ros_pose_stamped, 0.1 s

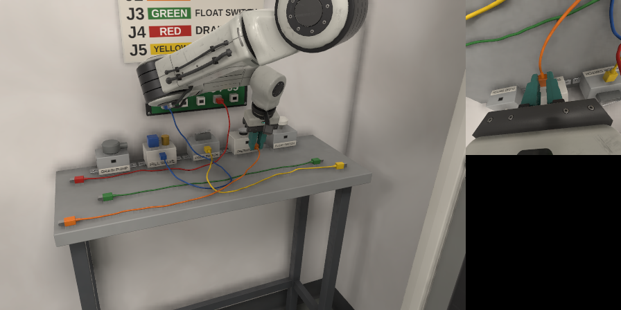R 802 -139 908, 34 -3 -94, 8 100 0, 17. Base. Camera -176 353 1371, 84 -36 -42, -38 -92 2
pose: {position: {x: 0.8015, y: -0.1388, z: 0.9083}, orientation: {x: 0.041, y: 0.984, z: -0.010, w: 0.172}}
gripper: {position: 0.0170}
base: {forward: 0.0000, left: 0.0000, turn_left: 0.000}

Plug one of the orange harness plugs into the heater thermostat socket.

pose: {position: {x: 0.8175, y: -0.1382, z: 0.9017}, orientation: {x: 0.009, y: 0.984, z: -0.002, w: 0.176}}
gripper: {position: 0.0000}
